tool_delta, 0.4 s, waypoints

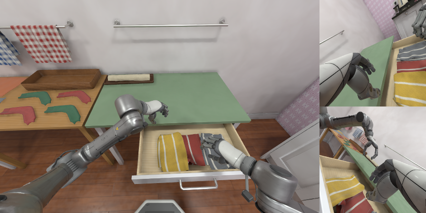R 217 538 234, -28 87 40, -55 -48 68, 34, tips 14 26 134, 25 76 135, 6 76 135, -11 76 131. L -1 501 399, 15 98 14, -74 21 -63, 52, tips 13 -17 134, 25 -85 135, 6 -85 135, -11 -85 131. Base. Head 0 46. Camera 1429, 0 72 70, 100 0 0

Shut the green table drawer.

R506480497485486522499t500500500i500500500m500500500r500500500 L477528486506495480507t499503500i500497500m500497500r500496500 B500500500
